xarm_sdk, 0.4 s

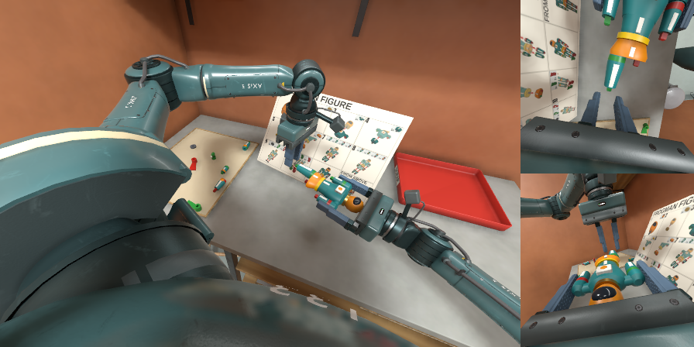R 438 174 155, -11 99 6, 99 11 0, 102. L 439 309 180, -1 3 -100, -99 -11 0, 26. Base. Head 47 44. Camera 86 60 531, 49 53 -69, 73 -68 0
right.set_servo_cartesian([438.0, 174.2, 155.4, 2.2, -86.6, -86.0])
right.set_gripper_position(785)
left.set_servo_cartesian([438.7, 309.1, 179.6, 179.9, 2.0, -84.0])
left.set_gripper_position(198)
base.move(0.0, 0.0, 0.0)
head.move(47.0, 43.9)

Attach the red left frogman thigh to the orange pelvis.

right.set_servo_cartesian([437.8, 174.3, 156.0, 2.6, -86.5, -86.4])
right.set_gripper_position(708)
left.set_servo_cartesian([393.8, 373.6, 182.8, 181.1, 1.5, -67.8])
base.move(-0.2, 0.0, 0.0)
